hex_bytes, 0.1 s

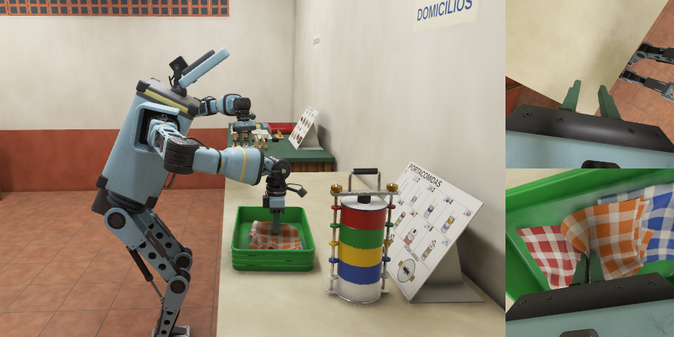R 77 530 1237, 0 100 0, -1 0 -100, 4. L -34 396 1977, 10 96 -24, -93 1 -36, 33. Base. Camera 580, 0 25 97, 100 0 0

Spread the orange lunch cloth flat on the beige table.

8008017BA800800800F07800800800800800800B2C800800800
